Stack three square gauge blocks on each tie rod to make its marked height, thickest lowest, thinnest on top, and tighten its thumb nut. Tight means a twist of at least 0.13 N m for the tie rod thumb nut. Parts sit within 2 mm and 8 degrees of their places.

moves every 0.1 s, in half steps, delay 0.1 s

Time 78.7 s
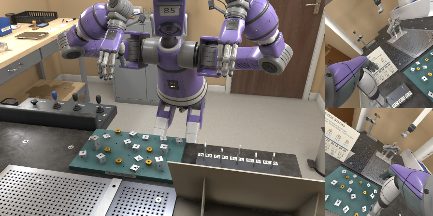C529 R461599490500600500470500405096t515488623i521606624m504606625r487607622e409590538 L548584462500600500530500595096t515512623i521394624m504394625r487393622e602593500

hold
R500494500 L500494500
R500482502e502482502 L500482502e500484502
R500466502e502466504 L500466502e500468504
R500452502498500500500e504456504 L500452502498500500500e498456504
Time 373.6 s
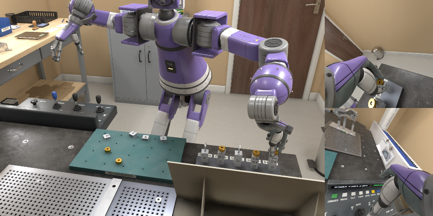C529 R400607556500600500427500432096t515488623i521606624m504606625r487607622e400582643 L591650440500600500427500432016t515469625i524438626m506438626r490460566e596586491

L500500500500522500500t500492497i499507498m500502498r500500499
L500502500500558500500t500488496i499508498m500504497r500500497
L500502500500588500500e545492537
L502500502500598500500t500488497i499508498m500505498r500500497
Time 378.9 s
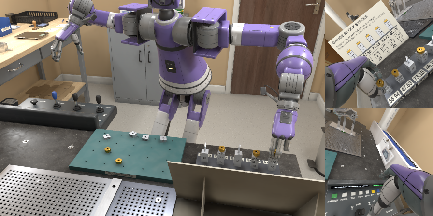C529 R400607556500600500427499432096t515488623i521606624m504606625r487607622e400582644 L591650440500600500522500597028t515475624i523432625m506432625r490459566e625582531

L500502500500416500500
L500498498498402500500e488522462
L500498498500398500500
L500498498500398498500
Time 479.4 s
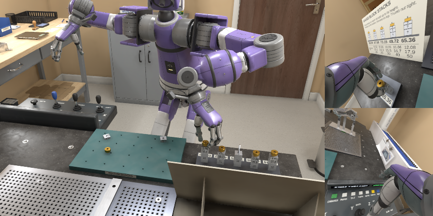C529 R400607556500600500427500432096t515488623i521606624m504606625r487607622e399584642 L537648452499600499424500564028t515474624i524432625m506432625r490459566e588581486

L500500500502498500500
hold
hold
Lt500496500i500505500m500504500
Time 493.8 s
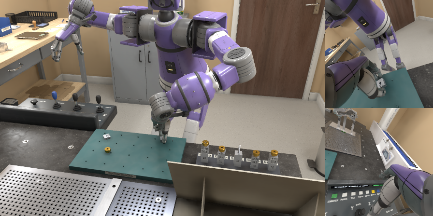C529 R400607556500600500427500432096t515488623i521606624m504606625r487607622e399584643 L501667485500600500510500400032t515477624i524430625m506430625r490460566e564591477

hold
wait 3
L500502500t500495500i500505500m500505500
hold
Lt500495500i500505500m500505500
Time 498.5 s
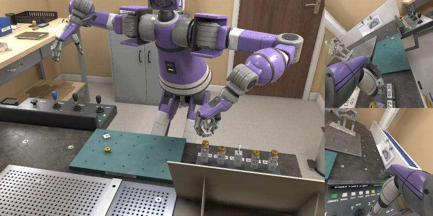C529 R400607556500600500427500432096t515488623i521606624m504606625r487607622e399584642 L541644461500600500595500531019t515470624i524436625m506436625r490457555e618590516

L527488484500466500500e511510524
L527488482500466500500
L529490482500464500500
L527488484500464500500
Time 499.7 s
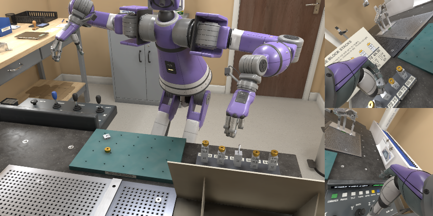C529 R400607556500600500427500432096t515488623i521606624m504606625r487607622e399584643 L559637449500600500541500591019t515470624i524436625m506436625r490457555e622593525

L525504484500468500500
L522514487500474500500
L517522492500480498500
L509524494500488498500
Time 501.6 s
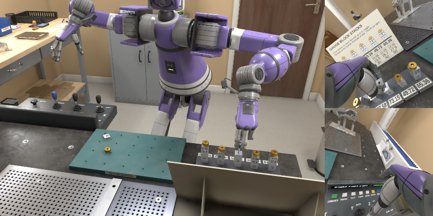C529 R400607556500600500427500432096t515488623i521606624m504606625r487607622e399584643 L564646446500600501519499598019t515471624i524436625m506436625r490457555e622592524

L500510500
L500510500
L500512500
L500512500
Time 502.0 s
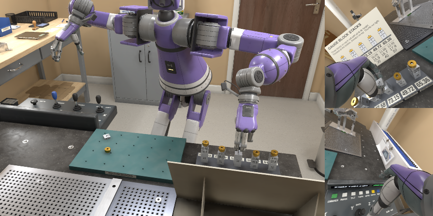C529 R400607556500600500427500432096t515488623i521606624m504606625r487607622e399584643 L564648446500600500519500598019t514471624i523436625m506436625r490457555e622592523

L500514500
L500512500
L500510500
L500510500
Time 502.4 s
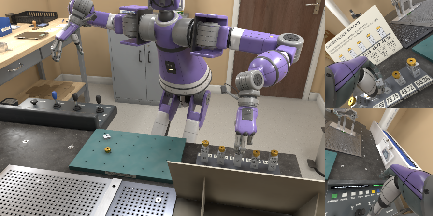C529 R400607556500600500427500432096t515488623i521606624m504606625r487607622e399584643 L564651446500600501519499598019t514471624i523436625m506436625r490457555e622592523

L500510500
L500510500
L500512500
hold
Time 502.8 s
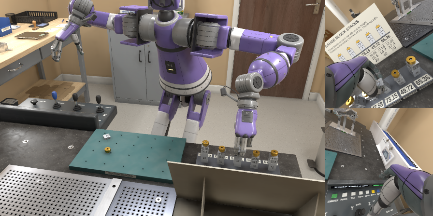C529 R400607556500600500427500432096t515488623i521606624m504606625r487607622e399584643 L564653446500600500519500598019t514471624i523437625m506437625r490457555e621591523

L500500500500500500500
hold
hold
hold
hold
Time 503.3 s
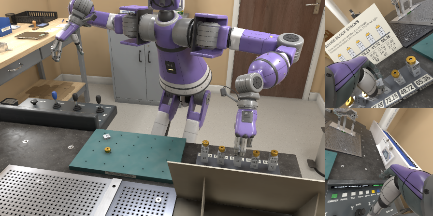C529 R400607556500600500427500432096t515488623i521606624m504606625r487607622e399584643 L564653446500600500519500598019t514471624i523437625m506437625r490457555e621591523

hold
L500500502t502488497i499505499
Lt501495499i500502500m500503499
L500498500t500501500i500499500m500499500
hold
L500490500t500502500i500498500m500498500
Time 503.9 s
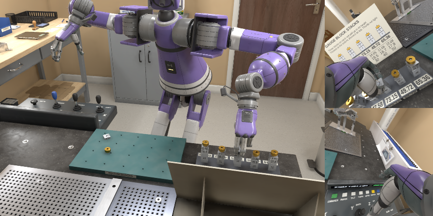C529 R400607556500600500427500432096t515488623i521606624m504606625r487607622e399584643 L564653446500600500519500598022t515472624i524435625m506435625r490457555e622591523

L500478500t500502500i500498500m500498500
L500464500t500504500i500496500m500496500
L500454500t500503500m500496500r500501503
L500460500i500497500r500502506
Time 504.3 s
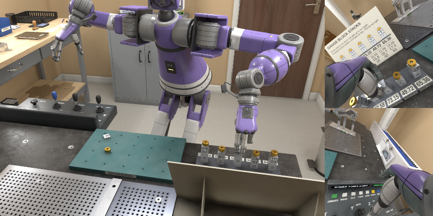C529 R400607556500600500427500432096t515488623i521606624m504606625r487607622e399584643 L564647446500600500519500598028t514475624i523432625m506432625r490457555e622591524

L498474500r500503507
Lr500502506
L500498498r500500505
hold
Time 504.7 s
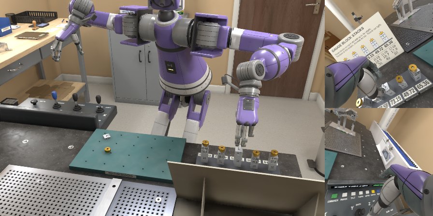C529 R400607556500600500427500432096t515488623i521606624m504606625r487607622e399584643 L564642446500600500519500598031t514476624i524430625m506430625r490460563e622591524

hold
Li500499500r500500501
Lt501504501i500494501m500503498
Lt500515502i497483502m499517486
Lt500527501i494472501m499523470
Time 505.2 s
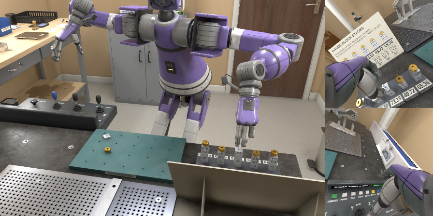C529 R400607556500600500427500432096t515488623i521606624m504606625r487607622e399584643 L564642446500600500519500598034t515478625i524427626m506432624r490460566e622591524

Lt500530498i493473498m501522456
Lt501522497i494481496m501511467
Li498492497m501503483
Li498497499m501501494
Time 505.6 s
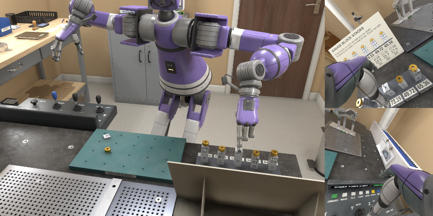C529 R400607556500600500427500432096t515488623i521606624m504606625r487607622e399584643 L564642446500600500519500598068t515510624i516396624m506457580r490460566e622591524

Lm500499496
L498500500t500498501i499502501
L491500504500502500500t500493501i500508501m500499498
L479504509500504500500t500489501i500512501
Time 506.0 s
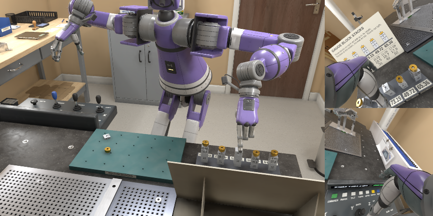C529 R400607556500600500427500432096t515488623i521606624m504606625r487607622e399584643 L563642446500600500519500598069t515511623i515398625m506456575r490460566e622591524

L460508515500508500500t500487501i500512497
L439512521500514500500i500511491
L422514527500518500500i501512484
L413516531500520500500t500499497i501511485
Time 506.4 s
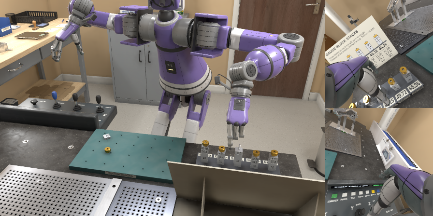C529 R400607556500600500427500432096t515488623i521606624m504606625r487607622e399584643 L553644450500600500527500596046t516497626i515415620m506456574r490460566e619590518

L405518535500522500500t500495494i501510491
L402518537500522500500t500491486i501509497
L401518536500522500500t500489483i500503499
L403518535500522500500t500490487i500503500e446488432
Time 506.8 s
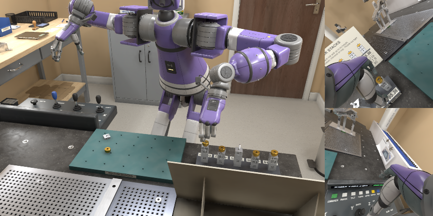C529 R400607556500600500427500432096t515488623i521606624m504606625r487607622e399584643 L532648458500600500542500591032t516489616i517428608m506456574r490460566e611588505

L403518535500522502500t501490494
L403518535500522502500t499501501i500503499
L402520537500522500500t500499500i501505499m500500498r500500498
L403518535500522500500t500497499i500501500m500501500r500500501e418496440
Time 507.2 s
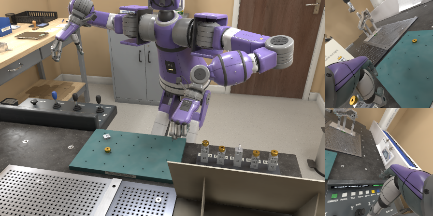C529 R400607556500600500427500432096t515488623i521606624m504606625r487607622e399584643 L510653466500600500557500582023t516481608i517430607m506456574r490460566e596586490

L403518535500522500500t501495498i500499501m500500501r500500501e411498446
L401518536500522502500t501498499m500500501r500500501e408502452
L401518536500522502500t501498500e403504459
L401518536500522500500
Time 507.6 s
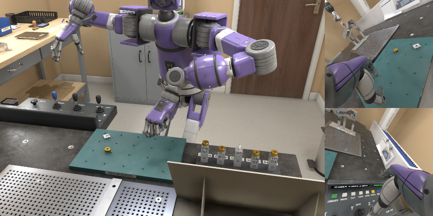C529 R400607556500600500427500432096t515488623i521606624m504606625r487607622e399584643 L489656474500600500570500572019t517478606i517430608m506457575r490460566e575586480

L401518536500522500500
L401518536498522502500
L405518535498520502500e408512489
L409516534500520502500e409510497
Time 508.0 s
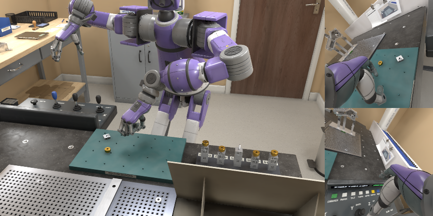C529 R400607556500600500427500432096t515488623i521606624m504606625r487607622e399584642 L467661482500600500581500559018t517476607i517430608m506456574r490460566e554589476

L415516533500520500500e416510502
L422518529500518500500e426514506
L443520520500514502500e446512505
L464518512498508502500e466512505
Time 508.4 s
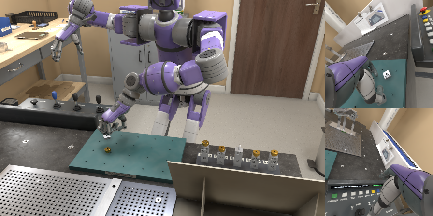C529 R400607556500600500427500432096t515488623i521606624m504606625r487607622e399584643 L449665489501600500588499547018t517476607i517430608m506456574r490460566e537591477

L481514506
L490510502500502502500
hold
L500502500500500500500
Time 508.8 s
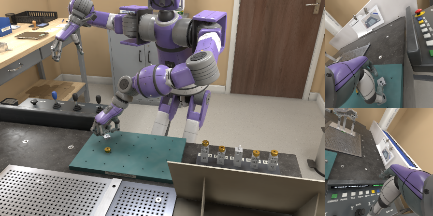C529 R400607556500600500427500432096t515488623i521606624m504606625r487607622e399584643 L445668490500600500590500544018t517476607i517430608m506456574r490460566e535593477

hold
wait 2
L500504500
L500508500
L500510500
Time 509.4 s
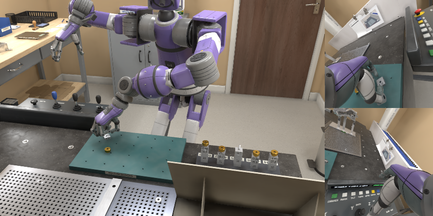C529 R400607556500600500427500432096t515488623i521606624m504606625r487607622e399584643 L445668490500600500590500544018t517476607i517430608m506456574r490460566e534594477

L500512500
L500512500
L500512500
L500512500
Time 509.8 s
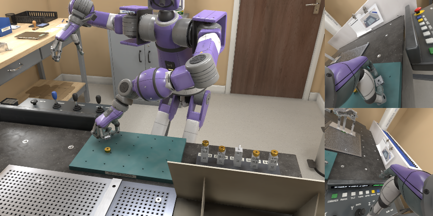C529 R400607556500600500427500432096t515488623i521606624m504606625r487607622e399584643 L445671490500600500590500544018t517476607i517430608m506456574r490460566e534596478

L500510500
L500510500
L500500500
hold
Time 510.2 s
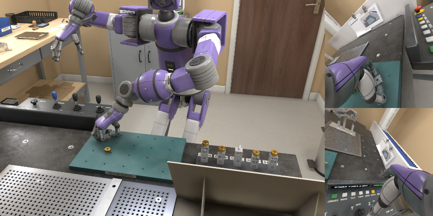C529 R400607556500600500427500432096t515488623i521606624m504606625r487607622e399584643 L445672490500600500590500544018t517476606i517431607m506456574r490460566e534597478

L500500500
hold
Li500499500
hold
Lt500497500i500502500
Lt500495500i500505500
hold
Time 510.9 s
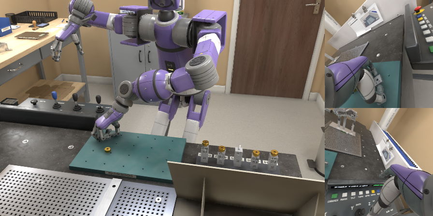C529 R400607556500600500427500432096t515488623i521606624m504606625r487607622e399584643 L445672490500600500590500544015t517474607i517432608m506456574r490460566e534597478

Li500505500
Li500505500
Lt500503500i500501500
Lt500500499i500502499m500500499r500500499
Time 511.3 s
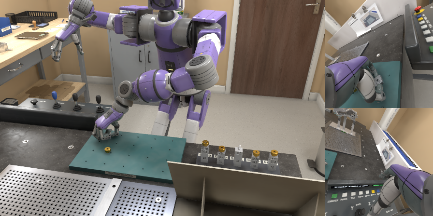C529 R400607556500600500427500432096t515488623i521606624m504606625r487607622e399584643 L445672490500600500590500544012t517473607i518436608m506457574r490460566e534597478

Lt501496498i501503498m500500497r500500497
Li501505498
Lt500496498m500500497r500500497
Lt500494498i501507498m500500497r500500497
Lm500500497
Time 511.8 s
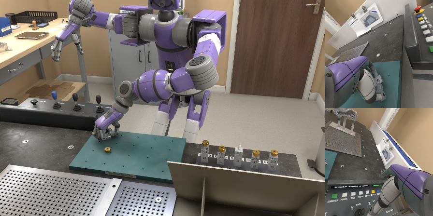C529 R400607556500600500427500432096t515488623i521606624m504606625r487607622e399584643 L445672490500600500590500544010t518472606i518436607m506456571r490460563e534597478

Lm500500497r500500497
L502498500i501507497m500500497r500499497
L504492499
L508482498500498500500m500500497r500499497
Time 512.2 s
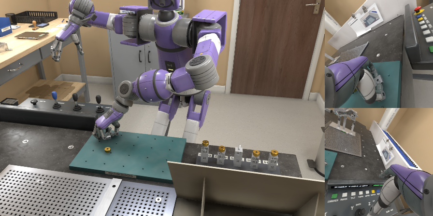C529 R400607556500600500427500432096t515488623i521606624m504606625r487607622e399584643 L445672490500600500590500544010t518471607i518436608m506456567r490459559e535596477

L523472491500494500500
L542466485500490500500
L564468476500486500500m500499498r500499499e561474491
L580472471500482500500
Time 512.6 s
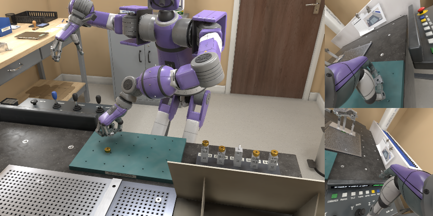C529 R400607556500600500427500432096t515488623i521606624m504606625r487607622e399584643 L452665488500600500587500549010t518471607i518436608m506456565r490458557e544592476

L589478469502480500500
L593480466502480498500
L593482466500480498500e588482512
L595482465500480498500e594484519
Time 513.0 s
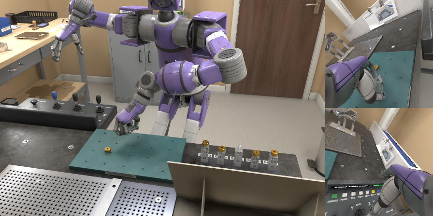C529 R400607556500600500427500432096t515488623i521606624m504606625r487607622e399584643 L472660480500600500579500562010t518471607i518436608m506455563r490458556e564589477

L595482465500478500500e591484525
L593482468500478500500
L593482466502478498500
L591482466502480498500
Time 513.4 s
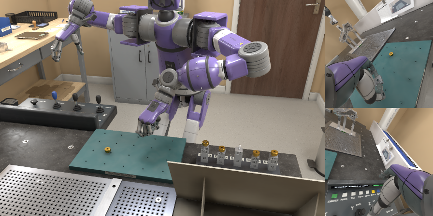C529 R400607556500600500427500432096t515488623i521606624m504606625r487607622e399584643 L493656473499600500567501574010t518471607i518436608m506455563r490458556e585587484

L593482466500480500500
L593482468500480500500
L593482468500480498500
L593482466500478498500
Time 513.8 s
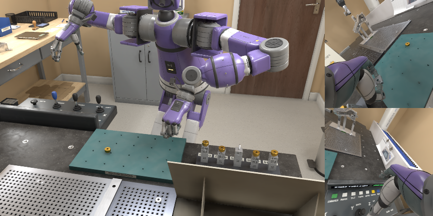C529 R400607556500600500427500432096t515488623i521606624m504606625r487607622e399584643 L513652465499600500555500583010t518471607i518436608m506455563r490458556e603587496

L593482466500478500500
L593482466500480500500
L593482466500480498500
L593482466502478498500
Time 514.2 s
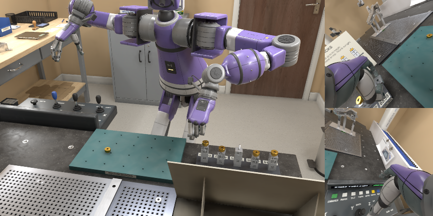C529 R400607556500600500427500432096t515488623i521606624m504606625r487607622e399584643 L534648457499600500541501591010t518471607i518436608m506455563r490458556e615588510

L595482465500478500500e530510555
L593482466500480500500e525514552
L582488470500482500500e517514541
L570496475500484500500
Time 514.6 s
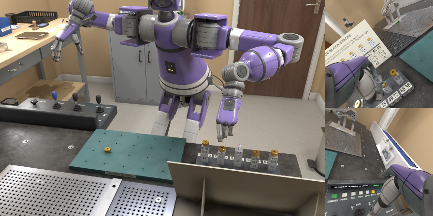C529 R400607556500600500427500432096t515488623i521606624m504606625r487607622e399584642 L554644450499600500526500597010t518471607i518436608m506455563r490458556e621591521

L553508480500486498500
L536516486500490498500
L517514492
L508512498
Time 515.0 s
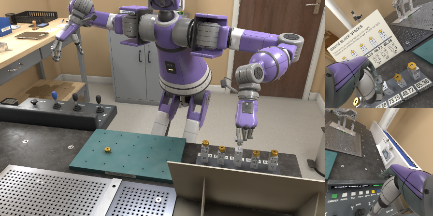C529 R400607556500600500427500432096t515488623i521606624m504606625r487607622e399584643 L565646446500600500517500598010t518471607i518436608m506455563r490458556e622591524

hold
L500502500
hold
hold
hold
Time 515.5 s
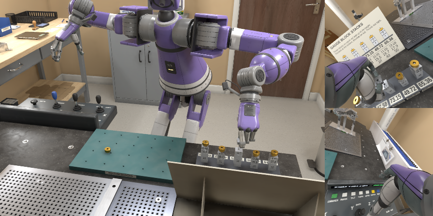C529 R400607556500600500427500432096t515488623i521606624m504606625r487607622e399584643 L565647446500600500517500598010t518471607i518436608m506455563r490458556e622591524

L498502500
L496506501
L496510501502500502500
L498510500t499495498r500499500
L500510500
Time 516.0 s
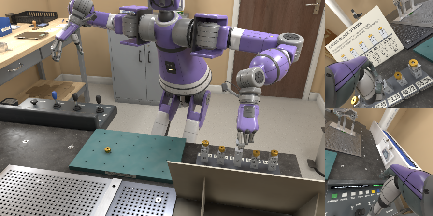C529 R400607556500600500427500432096t515488623i521606624m504606625r487607622e399584643 L565649446499600501517499598010t518471607i518436608m506455563r490457556e622591523

L502512500
L500512500
L500510500
L500512500
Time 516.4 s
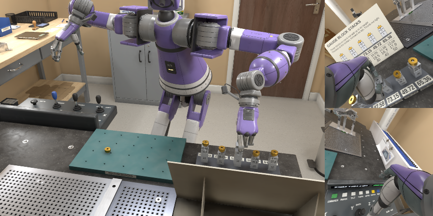C529 R400607556500600500427500432096t515488623i521606624m504606625r487607622e399584643 L565652446499600501517499598010t517471607i518436608m506455563r490457556e622591523

L500512500
L500510500
L500510500
L500510500
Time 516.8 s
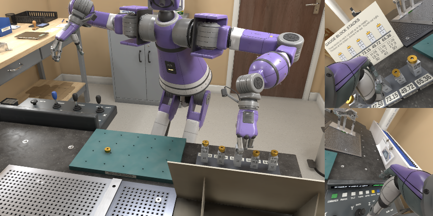C529 R400607556500600500427500432096t515488623i521606624m504606625r487607622e399584643 L565654446499600501517499598010t517471607i518436608m506455563r490457556e621591523

L500510500
hold
L500500500
hold
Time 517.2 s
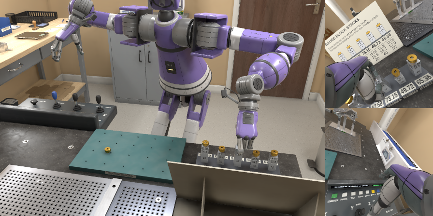C529 R400607556500600500427500432096t515488623i521606624m504606625r487607622e399584643 L565655446499600501517499598010t517471607i518436608m506455563r490457556e621591523

hold
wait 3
L500500500t500497499i501505498
L500498500t500499499i500502499
Lt500501500i500499500
